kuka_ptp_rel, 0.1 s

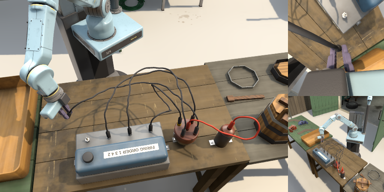R joints 55 42 7 84 4 57 -109, 490 -434 178, 33 12 -94, 50 -86 7, 14. Torso joints 528. Base. Camera 1018 -512 923, -44 38 -82, 66 76 0

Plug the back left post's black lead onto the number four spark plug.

PTP_REL {A1 1.06, A2 1.75, A3 1.69, A4 -2.39, A5 2.68, A6 1.05, A7 -0.51}
GRIP(0.0)
